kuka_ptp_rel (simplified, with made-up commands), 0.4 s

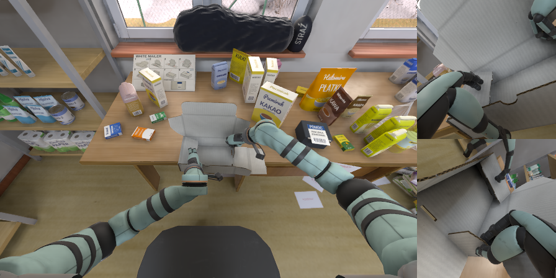R joints 39 36 -42 90 76 -60 -30, 513 -109 813, 31 -5 -95, 18 98 0, 0, tips 11 30 104, 18 38 104, 3 41 103. L joints 21 15 -53 108 4 -103 114, 423 47 812, 30 -9 -95, -90 -34 -25, 81, tips 12 5 103, 18 -97 98, 4 -94 102. Torso joints 277. Base. Head 0 48. Camera 113 0 1397, 60 0 -80, 0 -100 0

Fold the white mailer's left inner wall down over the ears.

R: PTP_REL {A1 0.00, A2 0.57, A3 0.20, A4 1.87, A5 -0.82, A6 -0.38, A7 1.38}
L: PTP_REL {A1 -0.12, A2 0.06, A3 -0.32, A4 0.45, A5 -0.65, A6 -0.14, A7 0.18}
L: GRIP(78.0)
L: SET_thumb({thumb_x 0.9, thumb_y -3.2, thumb_z 0.8})
L: SET_index({index_x -0.1, index_y 2.4, index_z 0.9})
L: SET_middle({middle_x -0.1, middle_y 2.4, middle_z 0.5})
